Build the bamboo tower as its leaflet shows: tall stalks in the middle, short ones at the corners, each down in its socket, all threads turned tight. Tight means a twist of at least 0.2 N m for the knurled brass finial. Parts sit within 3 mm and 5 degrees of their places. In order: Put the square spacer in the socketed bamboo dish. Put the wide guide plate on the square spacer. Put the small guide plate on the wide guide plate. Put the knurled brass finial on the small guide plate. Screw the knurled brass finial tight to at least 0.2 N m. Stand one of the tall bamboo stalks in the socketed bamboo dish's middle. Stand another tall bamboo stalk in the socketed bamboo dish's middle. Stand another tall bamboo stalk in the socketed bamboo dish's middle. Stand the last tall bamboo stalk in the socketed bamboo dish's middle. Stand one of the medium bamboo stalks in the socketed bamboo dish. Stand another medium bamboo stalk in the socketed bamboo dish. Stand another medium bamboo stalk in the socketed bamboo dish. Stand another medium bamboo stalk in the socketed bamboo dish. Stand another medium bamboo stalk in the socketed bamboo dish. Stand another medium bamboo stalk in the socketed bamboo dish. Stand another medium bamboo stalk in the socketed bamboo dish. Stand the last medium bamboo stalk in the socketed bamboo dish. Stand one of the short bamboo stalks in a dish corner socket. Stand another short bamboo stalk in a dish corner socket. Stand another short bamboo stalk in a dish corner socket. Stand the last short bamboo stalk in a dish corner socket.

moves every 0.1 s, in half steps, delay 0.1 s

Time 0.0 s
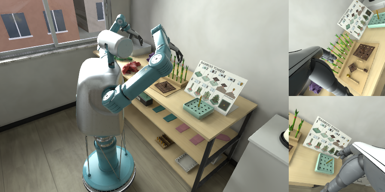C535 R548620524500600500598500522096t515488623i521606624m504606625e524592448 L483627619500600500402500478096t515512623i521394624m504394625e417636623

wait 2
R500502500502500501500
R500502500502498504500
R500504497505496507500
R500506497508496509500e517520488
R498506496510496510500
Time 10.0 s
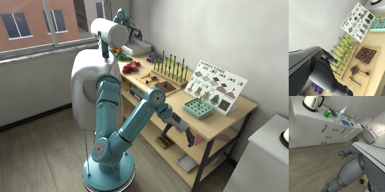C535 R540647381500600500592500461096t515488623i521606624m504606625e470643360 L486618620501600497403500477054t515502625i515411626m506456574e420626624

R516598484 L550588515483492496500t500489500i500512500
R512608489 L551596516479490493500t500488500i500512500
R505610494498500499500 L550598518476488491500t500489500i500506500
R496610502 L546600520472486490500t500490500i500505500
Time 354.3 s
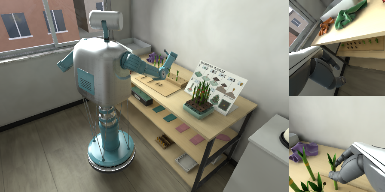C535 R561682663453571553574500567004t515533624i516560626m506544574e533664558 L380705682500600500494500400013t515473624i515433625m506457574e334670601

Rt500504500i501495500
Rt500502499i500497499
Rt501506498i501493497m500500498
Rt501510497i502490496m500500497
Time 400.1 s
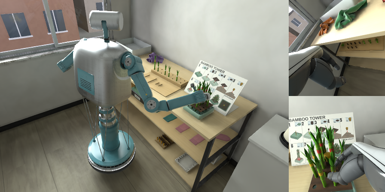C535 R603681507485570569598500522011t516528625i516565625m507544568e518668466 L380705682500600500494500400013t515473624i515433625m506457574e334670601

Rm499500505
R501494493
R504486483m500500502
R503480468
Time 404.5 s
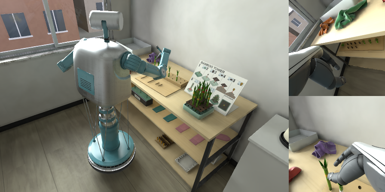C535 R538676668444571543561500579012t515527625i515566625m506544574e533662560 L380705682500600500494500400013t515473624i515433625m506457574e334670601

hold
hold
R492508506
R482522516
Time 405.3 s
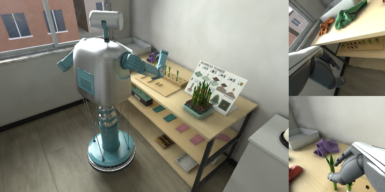C535 R534682673444570544561500579012t515527625i515566625m506544574e529663563 L380705682500600500494500400013t515473624i515433625m506457574e334670601

hold
hold
Rt500504500i500496500
R501500498t500506500i501495500
Ri501495500
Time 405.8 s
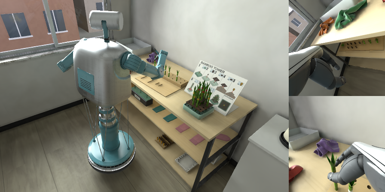C535 R533682673444570544561500579010t515529625i515564626m506544574e529664563 L380705682500600500494500400013t515473624i515433625m506457574e334670601

Rt500505500i501494500
Rt499505500i500495500
Rt499505500i500495500
Rt500502499i500498499
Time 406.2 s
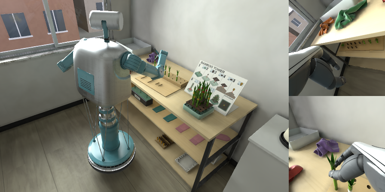C535 R533682673444570544561500579002t515535625i516559626m506544574e529664563 L380705682500600500494500400013t515473624i515433625m506457574e334670601

Rt501505498i501494498m500500499
Rt501509496i502490496m500500497
Rt501511496i502489496
Ri502489496m500500497
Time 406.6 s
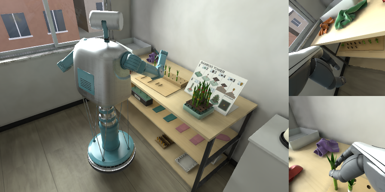C535 R533682673444570544561500579000t515535624i516557625m506544572e529664563 L380705682500600500494500400013t515473624i515433625m506457574e334670601

Rt501511497m500500497
Rm500500497
Rm500500497
hold
Rm500500497
R500496500
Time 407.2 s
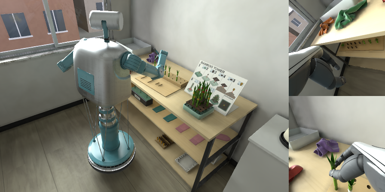C535 R533682673444570544561500579000t515536624i517557625m506544568e529664563 L380705682500600500494500400013t515473624i515433625m506457574e334670601

R500484500
R501468498m500500497
R501450498
R499436492500502500500
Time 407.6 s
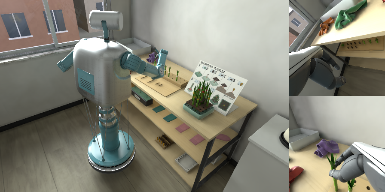C535 R533679673444570544561500579000t515536624i517557625m506544565e529663563 L380705682500600500494500400013t515473624i515433625m506457574e334670601

R491436461500506500500e528502469
R487450427501510498500e535524438
R501474405501512498500e534536419
R523490397503514500500
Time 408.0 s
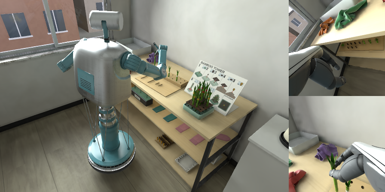C535 R532667665447571546565499576000t515536624i517557625m506544563e535663557 L380706682500600500494500400013t515473624i515433625m506457574e334670601

R543500398503514500500
R553504401501516498500
R556506404501516498500
R555504403503518500500
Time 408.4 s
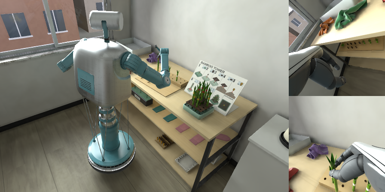C535 R539665647452570553572497570000t515536624i517557625m506544563e540670538 L380705682500600500494500400013t515473624i515433625m506457574e334670601

R550498399503518500500t503511497m500501499
R546492398503518500500
R543486395503520500500
R541482397501520498500
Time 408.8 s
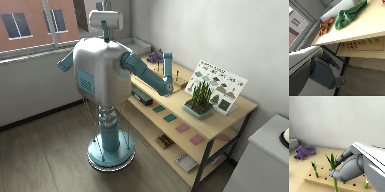C535 R551665623461569561581494558000t516536624i517557625m506545562e543672517 L380705682500600500494500400013t515473624i515433625m506457574e334670601

R540478398501518498500
R540476398503518500500
R540472398503516500500
R539468400502516501500
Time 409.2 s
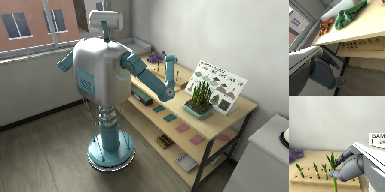C535 R560660602471568567589492546001t516536624i517557625m506545562e542668497 L380705682500600500494500400013t515473624i515433625m506457574e334670601

R539464400500516500500
R538464401500516500500
R539462403502516501500
R539462403500516503500
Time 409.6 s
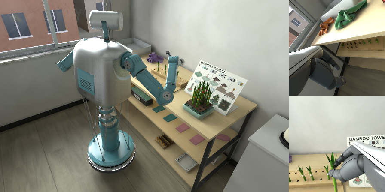C535 R569653581479567571593492535001t516536624i517557625m506545562e537664481 L380705682500600500494500400013t515473624i515433625m506457574e334670601

R540460401499516502500
R540460401499516502500
R539458403500516503500
R538458401500516503500
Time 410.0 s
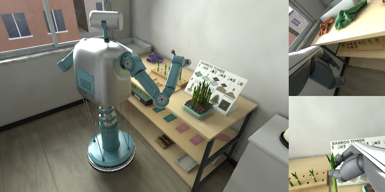C535 R577644561487567573597493524001t517536624i517557625m506545562e531665475 L380705682500600500494500400013t515473624i515433625m506457574e334670601

R536458400499514502500
R534462399497514503500
R534464399497514503500
R537466398497514503500e501476480
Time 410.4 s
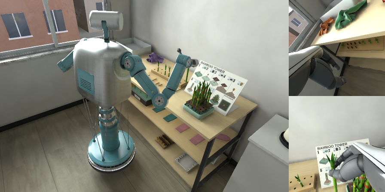C535 R585635540494567574599494513001t517536624i517557625m506545562e530663472 L380705682500600500494500400013t515473624i515433625m506457574e334670601

R542470399497512503500e502470478
R543474401497512503500t501511496
R549480403497512503500
R555492408496512502500
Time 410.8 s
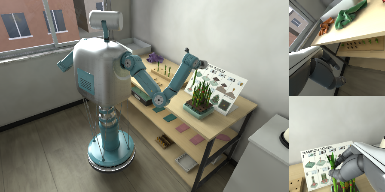C535 R594629519499568574600497504001t517536624i517557625m506545562e531658469 L380705682500600500494500400013t515473624i515433625m506457574e334670601

R565516421496512502500
R569544438497512500500
R559574460497512500500
R542586480496510502500
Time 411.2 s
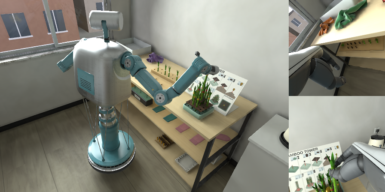C535 R607631503504569572600498496000t516536624i517557625m506545562e533654468 L380705682500600500494500400013t515473624i515433625m506457574e334670601

R521558494499506502500
R506520499500504500500
R500502500
hold
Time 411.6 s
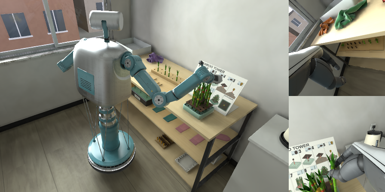C535 R613643500506570571600499492000t516536624i517557625m506545562e531658469 L380705682500600500494500400013t515473624i515433625m506457574e334670601

R502510501
R508546506499504502500
R510578513499506502500e473536504
R507580519499506502500
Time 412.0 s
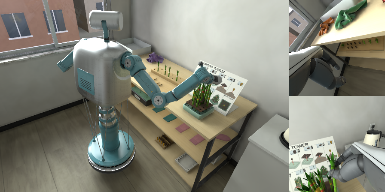C535 R613647501507570571600499490000t516536624i517557625m506545562e530660469 L380705682500600500494500400013t515473624i515433625m506457574e334670601

R505564519
R503544518498502499500
R501530514
R501518508
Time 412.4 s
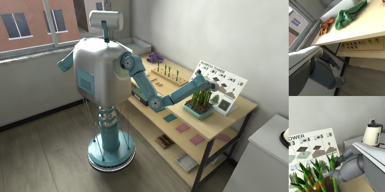C535 R615661505509571570599500487000t516536624i517557625m506545562e525667471 L380705682500600500494500400013t515473624i515433625m506457574e334670601

R500512503
R500506500
R500504500
hold
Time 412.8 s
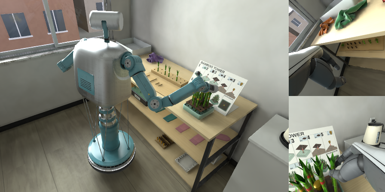C535 R615664506510571570599499487000t516536624i517557625m506545562e524669471 L380705682500600500494500400013t515473624i515433625m506457574e334670601

hold
hold
R498504499501500498500
R497508497499500494500
R497510497
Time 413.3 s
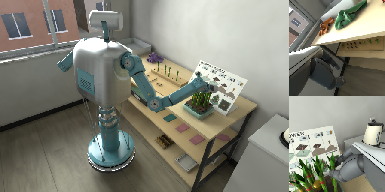C535 R615665506510571570599499487000t516536624i517557625m506545562e524669471 L380705682500600500494500400013t515473624i515433625m506457574e334670601

R498508499
R500506500
R500506500
R499506502
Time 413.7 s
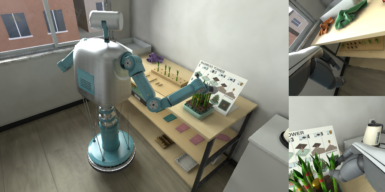C535 R614666505511571570599497487000t516536624i517557625m506545562e522670472 L380705682500600500494500400013t515473624i515433625m506457574e334670601

R499506502
R500506500
R500506500
R500508500
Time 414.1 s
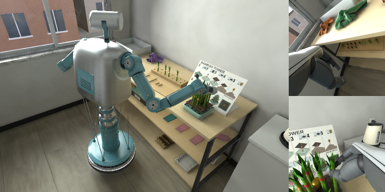C535 R614668505511571570599497487000t516536624i517557625m506545562e522671472 L380705682500600500494500400013t515473624i515433625m506457574e334670601

R500510500498500499500t500511497
R500512500
R500512500
R500512500
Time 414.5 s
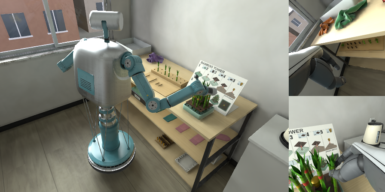C535 R614670505512571569599496487001t516536624i517557625m506545562e521672472 L380705682500600500494500400013t515473624i515433625m506457574e334670601

R500512500
R500512500
R500512500
R500510500
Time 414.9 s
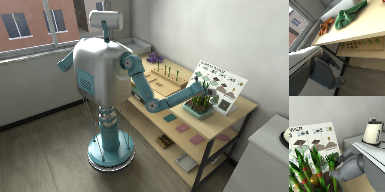C535 R614672505512571569599496487001t516536624i517557625m506545562e520673473 L380705682500600500494500400013t515473624i515433625m506457574e334670601

R500510500
R500512500
R500512500
R500512500
